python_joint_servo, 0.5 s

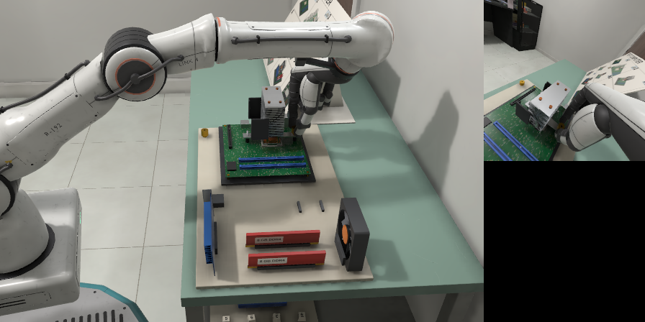R joints 3 49 44 -5 121 -130, 696 97 70, -19 0 -98, -1 100 1, 4, tips 21 47 177, 22 82 179, 9 62 105, -14 57 94, -30 55 85. Torso joints 298. Base. Camera 346 -788 644, 20 79 -58, 97 -24 0
arm.servo_j([0.053, 0.864, 0.766, -0.083, 2.120, -2.272])
arm.gripper.move(0.004)
arm.move_thumb(0.021, 0.047, 0.177)
arm.move_index(0.022, 0.082, 0.179)
arm.move_middle(0.009, 0.062, 0.105)
arm.move_ring(-0.014, 0.057, 0.094)
arm.move_little(-0.030, 0.055, 0.085)
torso.move(0.298)
base.move(0.000, 0.000, 0.000)

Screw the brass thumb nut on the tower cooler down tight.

arm.servo_j([0.066, 0.785, 0.902, 0.024, 1.952, -2.117])
arm.gripper.move(0.000)
arm.move_thumb(0.023, 0.063, 0.173)
arm.move_index(0.025, 0.068, 0.173)
arm.move_middle(0.009, 0.062, 0.097)
arm.move_ring(-0.014, 0.057, 0.087)
arm.move_little(-0.029, 0.057, 0.078)
base.move(0.000, 0.000, 0.001)
